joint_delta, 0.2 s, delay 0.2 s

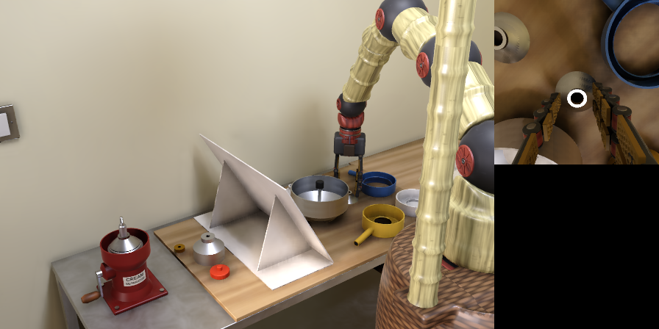R joints 15 59 8 74 0 39 -160, 718 -185 832, 0 0 -100, -58 -81 0, 46. Torso joints 318. Camera -569 737 1656, 82 -37 -43, -43 -90 -3

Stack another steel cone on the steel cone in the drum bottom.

R500501499498500502500460
